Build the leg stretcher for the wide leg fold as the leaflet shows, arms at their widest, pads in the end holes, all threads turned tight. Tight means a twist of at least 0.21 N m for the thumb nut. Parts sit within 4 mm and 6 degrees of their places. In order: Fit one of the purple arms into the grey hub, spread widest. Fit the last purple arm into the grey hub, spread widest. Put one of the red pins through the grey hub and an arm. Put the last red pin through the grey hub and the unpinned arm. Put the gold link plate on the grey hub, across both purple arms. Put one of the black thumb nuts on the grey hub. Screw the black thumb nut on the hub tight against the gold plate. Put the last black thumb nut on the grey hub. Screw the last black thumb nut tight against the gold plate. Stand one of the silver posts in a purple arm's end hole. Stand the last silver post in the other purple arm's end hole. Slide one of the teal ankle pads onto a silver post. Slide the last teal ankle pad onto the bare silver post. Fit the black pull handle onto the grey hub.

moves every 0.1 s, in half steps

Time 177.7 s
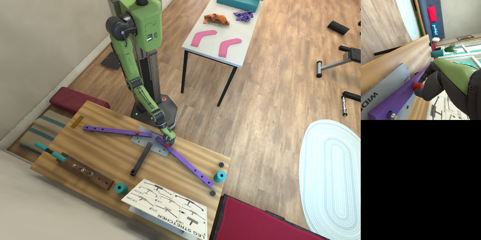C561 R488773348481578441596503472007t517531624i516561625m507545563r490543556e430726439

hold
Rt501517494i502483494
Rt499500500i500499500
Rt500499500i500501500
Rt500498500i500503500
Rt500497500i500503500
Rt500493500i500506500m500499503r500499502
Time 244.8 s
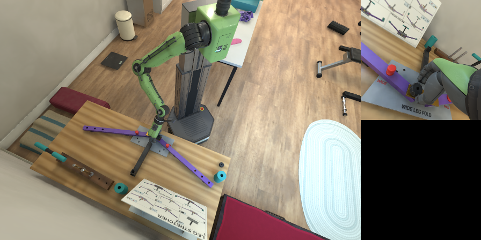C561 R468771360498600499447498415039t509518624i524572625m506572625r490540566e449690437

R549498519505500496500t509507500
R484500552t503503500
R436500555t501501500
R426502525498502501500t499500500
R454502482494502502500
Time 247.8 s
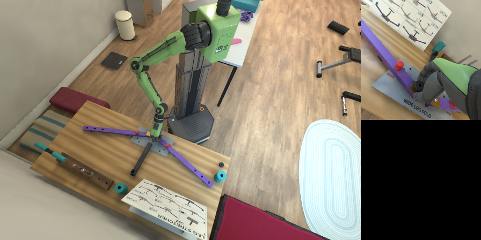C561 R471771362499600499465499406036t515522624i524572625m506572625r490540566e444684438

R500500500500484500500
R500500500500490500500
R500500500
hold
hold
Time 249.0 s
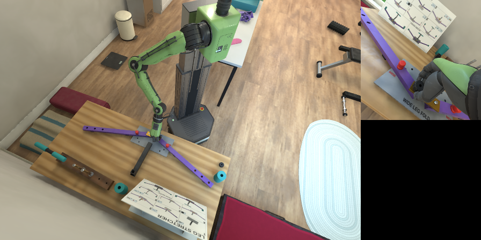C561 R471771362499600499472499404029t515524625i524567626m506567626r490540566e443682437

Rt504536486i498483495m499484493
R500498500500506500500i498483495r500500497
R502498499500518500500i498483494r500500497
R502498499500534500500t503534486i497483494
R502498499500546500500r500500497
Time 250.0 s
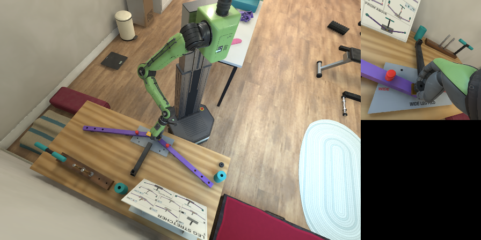C561 R472771361501600500421500438023t508527624i524564625m505566625r490541557e454697437

R499498503501552502500t514535486r500501499
R499500503501544502500
R499500503501534502500t516535486r500501499
R499498503501522502500
hold
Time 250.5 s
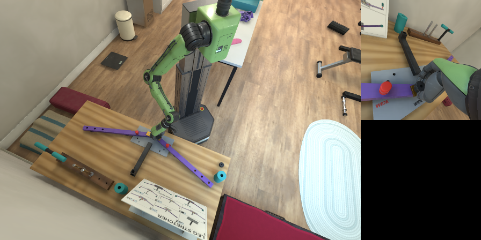C561 R471771361500600500405500468023t508527624i524564625m506566625r490543556e461703433

R499500504500504500500t518535485
hold
Rt519535485
Rt510519495i498492498m500491497
Rt499500500i500499500m500499500
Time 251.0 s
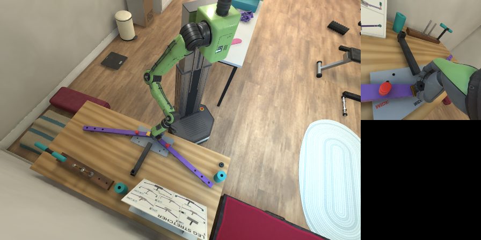C561 R471771361500600500405500469023t509527624i524564625m506566625r490543556e462703433

Rt499498500i500501500m500501500
Rt500497500i500503500m500503500
R501500502t501497500i499504500m500504500
Rt503493500i500508500m500508500r500499502
Rt504492500i499510500m500507500r500499505
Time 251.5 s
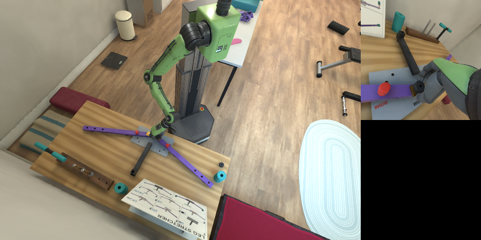C561 R471771362500600500405500470034t508522624i524569625m506571625r490542556e462703433

Rt505495500i499507500r500499505
Rt504498500r500499506
Rt503500500r500499505
Rr500499505
hold
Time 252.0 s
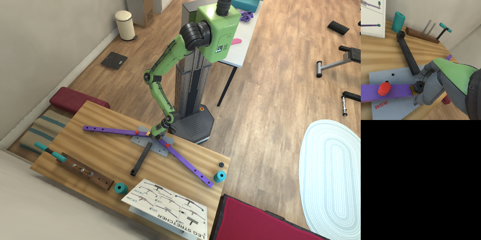C561 R471771362500600500405500469044t514517624i524576625m506576625r490540565e462703433

hold
R500494500
R500482500e500482500
R500468500e500466500
R500460500e500458500
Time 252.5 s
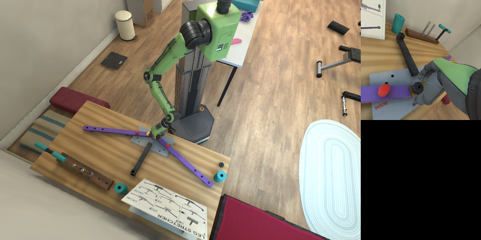C561 R471768362500600500405500469044t514517624i524576625m506576625r490540566e462700433

R501466502e500466500
R501480502e500480500
hold
hold
hold
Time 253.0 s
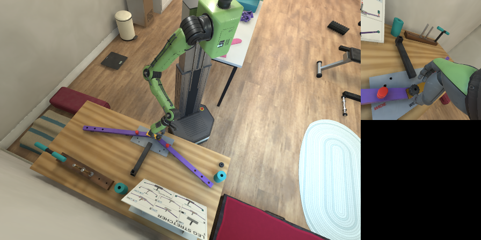C561 R471763362500600500405500469044t514517624i524576625m506576625r490540566e462695433

R500502500
R500504500
R500504500e500506500
hold
hold
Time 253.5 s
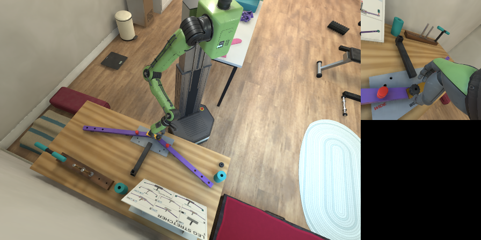C561 R471764362500600500405500469044t514517624i524576625m506576625r490540566e462696433

hold
hold
R520492491504488499500t501499500i500502500m500502500
R542486481509474497500
R571480467515458495500
R593482458516446492500
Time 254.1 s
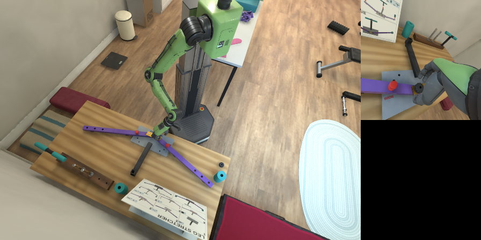C561 R479762359501600506411504454047t515516624i524578625m506578625r490540566e465698431

R611488454515440489500
R619496453511440488500
R624502454508440487500
R626506453506442487500
R626508455502442489500
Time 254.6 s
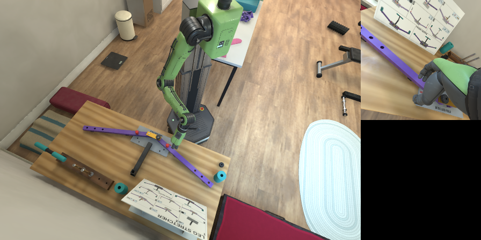C561 R506760348505598517444517419047t515516624i524578625m506578625r490540566e484708425

R626508455501442489500
R625508458497442491500
R627508457496444493500
R625508458494444494500
R626506455490444497500
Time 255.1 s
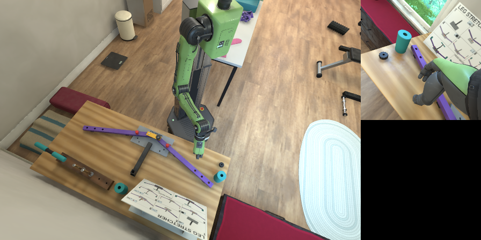C561 R542762336502598518497518402047t515516624i524578625m506578625r490540566e508711417

R625508458487446498500
R622510456485450499500
R616514455483456499500
R607520453482462498500
R579528460484476497500
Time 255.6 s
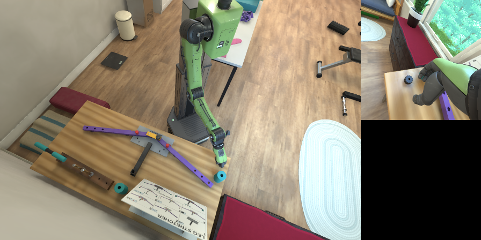C561 R573766323498600505539506408047t515516624i524578625m506578625r490540566e530706407

R549532471488490496500
R520532485
R505530496497500499500
R498520501
R500508500
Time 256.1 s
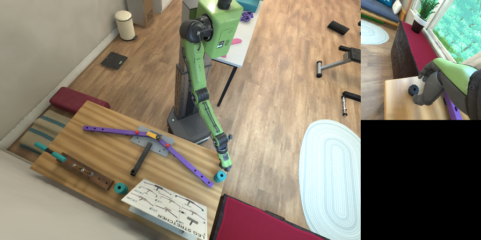C561 R579773319500600500544500410047t515516624i524578625m506578625r490540566e535703402

hold
hold
hold
R501512502500500500500
R501526502
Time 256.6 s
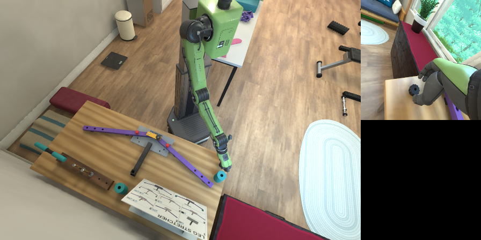C561 R579775319500600500544500410047t515516624i524578625m506578625r490540566e535702401

R502532499
R500530500
R500524500
R499520503
R500510500
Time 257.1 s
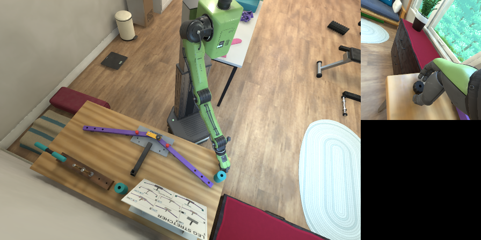C561 R579782319500600500544500410047t515516624i524578625m506578625r490540566e537700398

R500504500
hold
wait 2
Rt500504500i500496500m500496500
Rt500505500i500495500m500495500
Rm500495500
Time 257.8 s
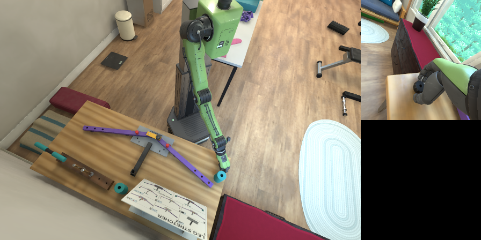C561 R579782319500600500544500410040t515519624i524574625m506574625r490540566e537699397

Rt500504500i500495500m500495500
Ri500495500m500495500
Rt500503500m500495500
Rt500503500i500495500m500495500
Rt500503500i500496500m500495500
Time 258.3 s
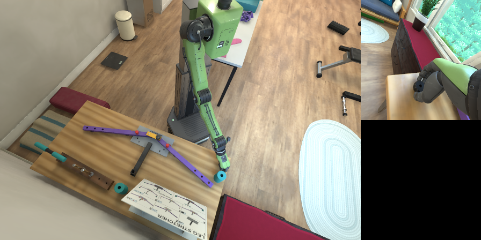C561 R579782319500600500544500410029t515523624i524568625m506567625r490540566e537699397

Rt500503500i500495500m500495500
Rt500499500i500499500m500499500
Rt501513497i499495498m500495497r500500499
Rt502526492i498489496m500489495r500500497
R500498500t503535487i498484495m499485493
R502490499i498484495r500500497
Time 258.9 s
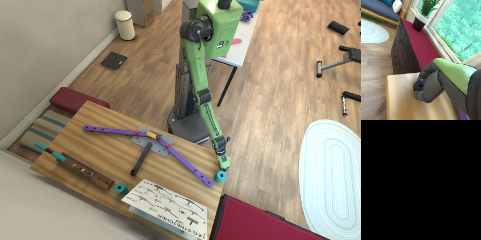C561 R579782319500600500544500410024t516526624i523566625m506565625r490540564e537699398

R500480500i498483495m500484493r500500497
R500472500
R498468501i498482494r500500497
R496466506
R483462512i497483494r500501497
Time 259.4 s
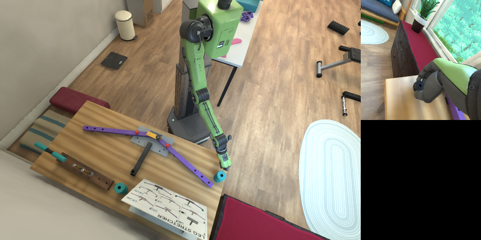C561 R579775319500600500544500410024t515526624i525565625m507565625r490540560e535703402

R453462529501506502500
R422464543500514500500
R398474554500522500500r500501498
R383482554501528497500
R376486552502532499500
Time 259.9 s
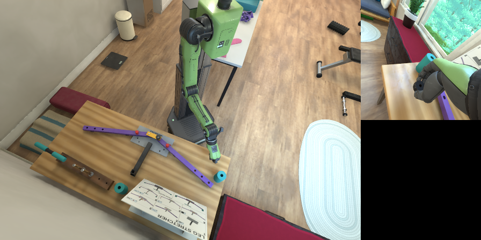C561 R559767330500600500530500405024t515526624i524565625m507565625r490542556e518712418

R376488551500532500500
R375490549500530500500
R375492549500530500500
R375490549498530501500
R375490549496528501500t504533487r499501500
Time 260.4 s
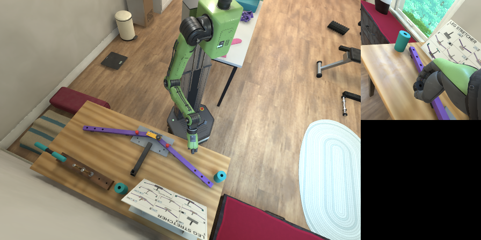C561 R526764343501600499503499400024t515526624i524565625m507565625r490542556e489711432

R373488549494522502500
R372486547492516501500
R374486545490504501500
R373484543492490501500
R378484539496474501500
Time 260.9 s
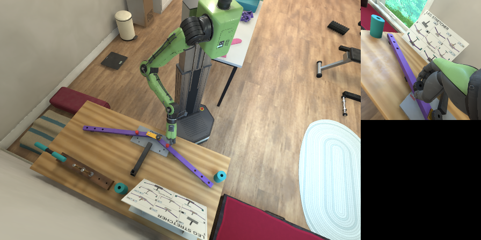C561 R493760355500600492495492400024t515526624i524565625m507565625r489543556e453688440

R389488533504460501500
R402494529511448502500
R412498526516444505500
R414504527518448504500
R415510531515458501500
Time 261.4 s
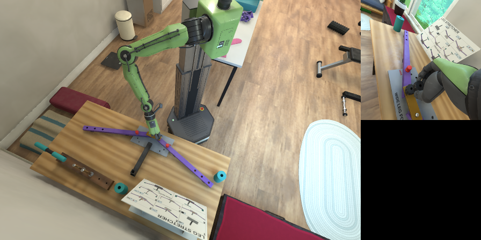C561 R467759363499600502537502407024t515526624i524565625m507565625r489543556e435653423

R427518533508482499500
R443526530499504498500t505533487
R469530521495516497500
R491526510494518500500
R501516502496514501500
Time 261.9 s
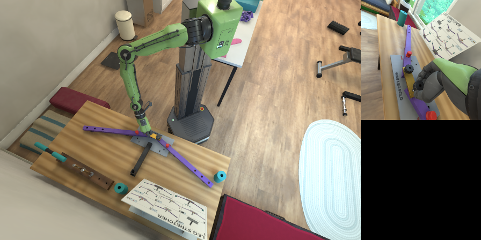C561 R455766369500600502537502407024t517526624i524565625m507564625r489543556e435657429

R502506499
hold
hold
hold
hold
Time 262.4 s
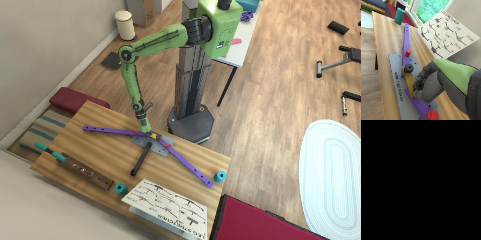C561 R455767369500600502535502406024t517526624i524565625m507564625r489543556e436658430

hold
R500504500498502501500
R498510501496504499500
R499512503496506499500
R501512502496506499500
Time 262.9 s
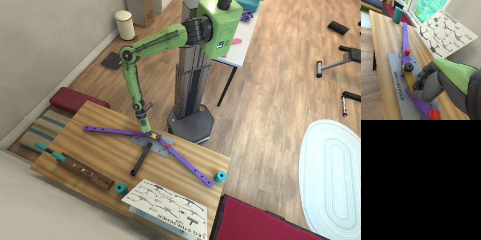C561 R454769369500600500532500405024t517526624i524565625m507564625r489543556e436661432

R501512502498510501500
R500510500500516500500
R500506500503520501500
R500502500504522501500
R501502502504526501500
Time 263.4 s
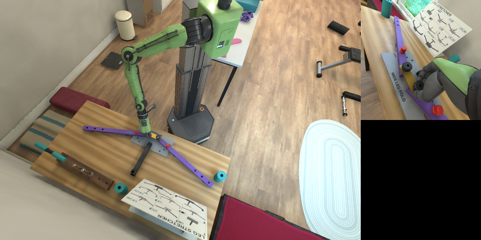C561 R454770369500600501517501401024t517526624i524565625m507565625r489543556e437664434

R500502500504526501500
R501502502503526501500
R501502502503526501500t503533487m498485494
R501502502502528499500
R499502503502528499500
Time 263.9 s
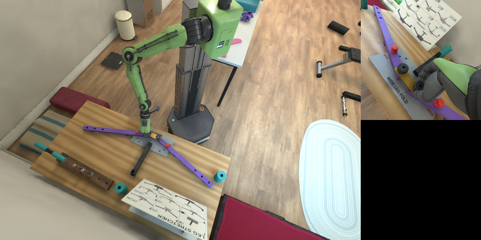C561 R455770369501600504493504400023t516526624i524565625m505564625r489543556e438665435

R499502503501528502500
R499502503501526502500
R499500503500526500500
R499502503500526500500
R499502503501528502500
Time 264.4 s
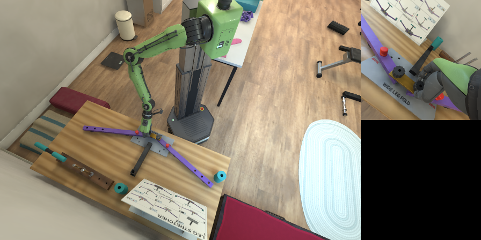C561 R455770369501600503470504405023t516526624i524565625m505564625r489543556e439668437

R499500504499528503500
R499502503498526501500
R499502503498526501500
R499500504498526501500
R499502503498526501500
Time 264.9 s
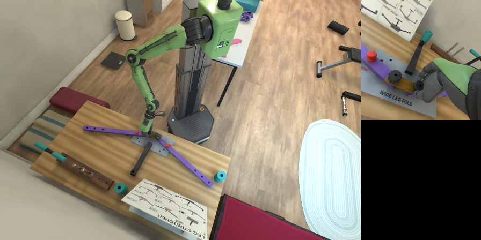C561 R455770369501600502450502413023t516526624i524565625m505564625r489543556e441672438

R499502503498524501500
R501500502498522501500
R501496502499514503500
R501492502
R501492502500502500500t502533487i497482494
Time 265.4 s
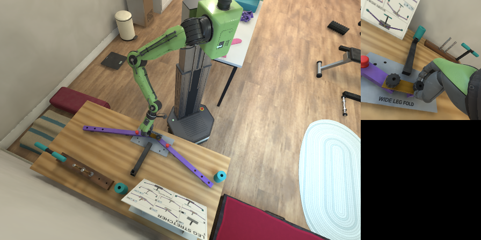C561 R454770369500600501437501422024t516526624i524565625m505564625r489543556e442675439

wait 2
Rt501525492i498487496m501489496
Rt500509498i499495499m500496499
Rt500499500i500501500m500501500
Rt500498500i500502500m499502500
Rt500498499i500503499m500503499
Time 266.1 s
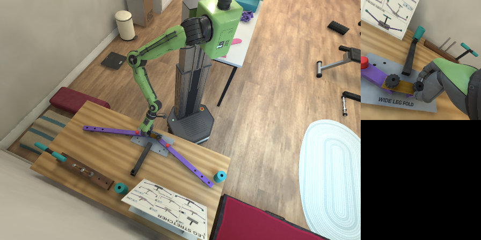C561 R454769369500600500437500422028t516523624i524567626m505566626r489543556e442674439

Rt500497499i500504499m500504499
Rt500496500i500506500m500505500r500498504
Rt499498500m501505500r500499505
Ri500502500r501499505
R500504500t499501501r501499505
